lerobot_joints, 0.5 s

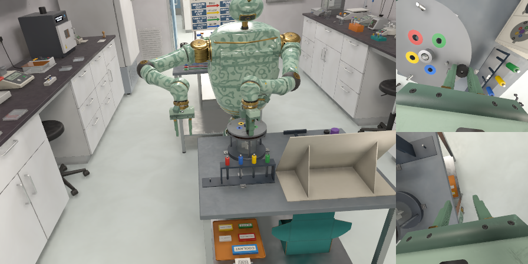R joints 80 68 -79 111 101 -93 71, 481 -348 146, 20 0 -98, 0 -100 0, 50. L joints 76 -9 -58 59 100 -133 -153, 535 -55 159, 0 0 -100, 98 19 1, 25. Torso joints 312. Base. Camera 1685 -284 821, -87 0 -49, 4 100 -7
{"right_j1.pos": 79.9, "right_j2.pos": 68.5, "right_j3.pos": -79.5, "right_j4.pos": 111.3, "right_j5.pos": 101.3, "right_j6.pos": -92.9, "right_j7.pos": 71.1, "right_grip.pos": 45, "left_j1.pos": 75.6, "left_j2.pos": -9.2, "left_j3.pos": -58.3, "left_j4.pos": 59.0, "left_j5.pos": 100.3, "left_j6.pos": -133.4, "left_j7.pos": -153.3, "left_grip.pos": 23, "t1.pos": 312.3, "forward.pos": 0.0, "left.pos": 0.0, "turn_left.pos": 0.0}

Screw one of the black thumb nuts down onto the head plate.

{"right_j1.pos": 79.9, "right_j2.pos": 68.5, "right_j3.pos": -79.4, "right_j4.pos": 111.3, "right_j5.pos": 101.3, "right_j6.pos": -92.8, "right_j7.pos": 71.1, "right_grip.pos": 45, "left_j1.pos": 75.6, "left_j2.pos": -9.2, "left_j3.pos": -58.4, "left_j4.pos": 59.0, "left_j5.pos": 100.5, "left_j6.pos": -133.4, "left_j7.pos": -153.9, "left_grip.pos": 0, "t1.pos": 312.3, "forward.pos": 0.1, "left.pos": 0.2, "turn_left.pos": 0.0}
